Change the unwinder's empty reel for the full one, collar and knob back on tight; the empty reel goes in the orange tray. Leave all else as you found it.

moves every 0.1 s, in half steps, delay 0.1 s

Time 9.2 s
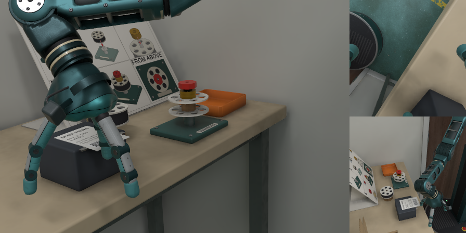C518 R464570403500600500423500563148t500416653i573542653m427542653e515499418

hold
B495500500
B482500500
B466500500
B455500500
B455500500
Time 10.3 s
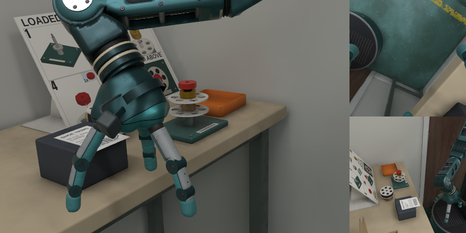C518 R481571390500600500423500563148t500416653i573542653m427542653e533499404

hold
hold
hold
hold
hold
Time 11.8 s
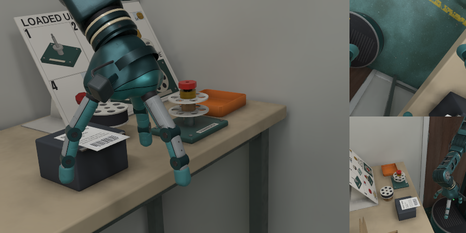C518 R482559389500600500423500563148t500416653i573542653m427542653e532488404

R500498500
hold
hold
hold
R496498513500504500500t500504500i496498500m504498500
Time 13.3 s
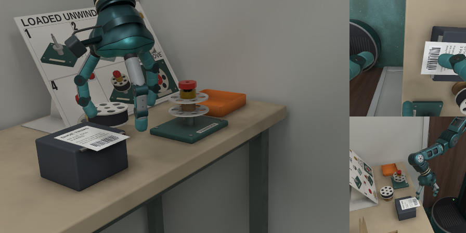C518 R477552431499600509466492594095t500440653i546527653m454527653e535488426

R518482600504538501500t500508500i490494500m510494500
R522482600504538501500t500508500i495497500m505497500
R525482599504538501500t500508500i495497500m505497500
R531480596504538501500t500510500
R535482595504538501500t500502499i496498499m504498499
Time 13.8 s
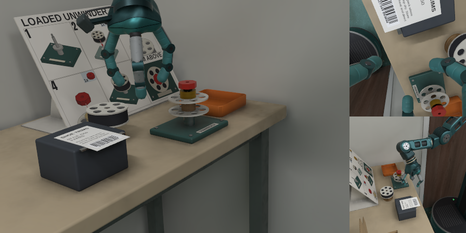C518 R483547458502599512501488599072t500452653i537521653m463521653e540488439

R538482592504538501500t500512498i483490495m517490495
R542480592504538501500t500504500i499499500m501499500
R548482588504538501500t500504501
R551482584504536499500t500500501
R547482574502532500500
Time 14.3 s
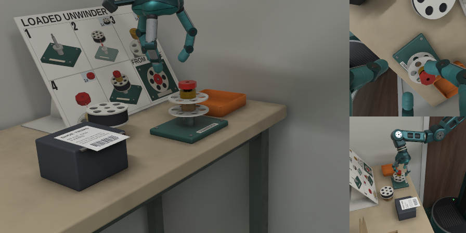C518 R494542482506599514535485593062t500459653i533519653m467519653e548489450

R543484563502528502500
R531488545502522502500
R521494526502514500500
R509496513
hold
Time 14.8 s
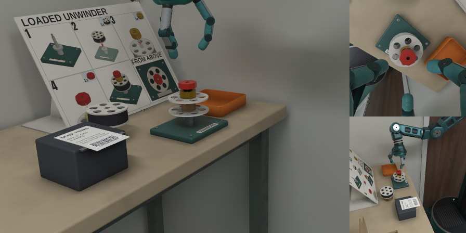C518 R501540493507599514550485585063t500460653i534520653m466520653e553489455

R498500500500500500500
R500500500
R500502500t500503500i497498500m503498500
R502514502502500498500t500506500i495497500m505497500
R503528504504500497500t500503500i499499500m501499500
R503550506506500497500t500508498i491495497m509495497
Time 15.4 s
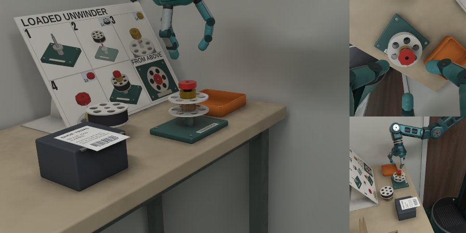C518 R502542494508599514550484585056t500464653i531518653m469518653e553489455

R504566509507500497500t500501500i499499500m501499500
R503568507505500495500t500507499i491495498m509495498
R503558506506500497500t500498501i502501501m498501501
R501544504
R500532500
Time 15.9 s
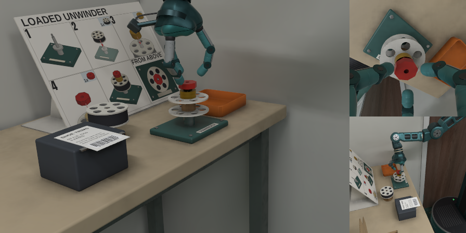C518 R503558496512597519550478584047t500467652i527516652m473516652e552489454

R498516500
hold
R500500500
hold
Rt500503500i498499500m502499500
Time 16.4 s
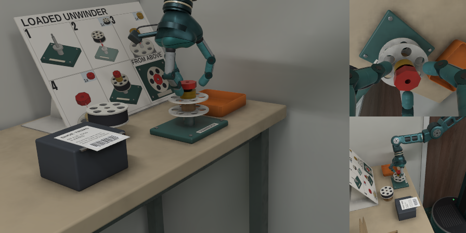C518 R502560496511597520550477584051t500466653i529517652m471517652e552488454

Rt500509500i493496500m507496500
R502500498498498500500t500512500i490494500m510494500
R502500498498492500500t500512500i490494500m510494500
R502500500500482500500t500503499i497498499m503498499
R502500500500460500500t500512494i486492492m514492492
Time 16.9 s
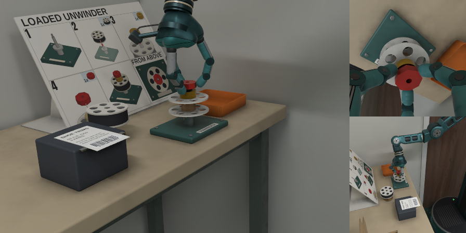C518 R502560495510598519546478586035t500475654i522513653m477513653e552488455

R504502501500438500500t500521488i474485483m526485483
R502500502500418500500t500525486i469482479m530483480
R502498502502404500500
R502496502502398500500t500523488m528484482
R500496502500398498500
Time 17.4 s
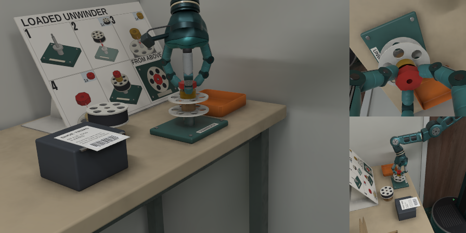C518 R503561495495597522481478596031t500477651i522513652m479512651e549484456

R500496502500398498500
R500496502500396500500
R500496502502396500500
R500496502502398500500
R498496500502398500500
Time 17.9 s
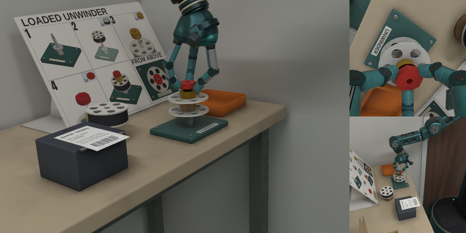C518 R503561496479598507408478533031t500477651i522513652m479512651e547482455

R498496500500398500500
R498496500500398502500
R498496500500396502500
R498496498502396502500
R498496498502398500500
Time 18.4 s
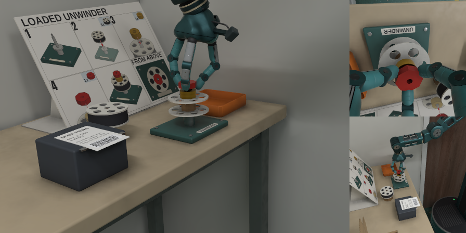C518 R503561496481597489415478452032t500477651i522513652m479512651e549488452

R498496498500398502500
R498496498500396502500
R499496496500396502500
R499496496500398502500
R499496496498398502500
